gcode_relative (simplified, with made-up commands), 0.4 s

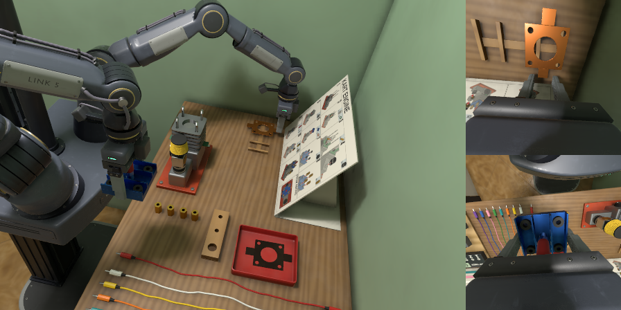R 289 -156 1059, 0 0 -100, 1 100 0, 88. L 605 403 855, 0 0 -100, 0 100 0, 36. Base. Camera 543 -636 1623, -7 73 -68, 98 18 10

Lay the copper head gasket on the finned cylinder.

T1 G91 G1 X0.0 Y0.0 Z0.0 A0.0 B0.0 C0.0 S77.9
T2 G91 G1 X-0.4 Y-1.3 Z-15.0
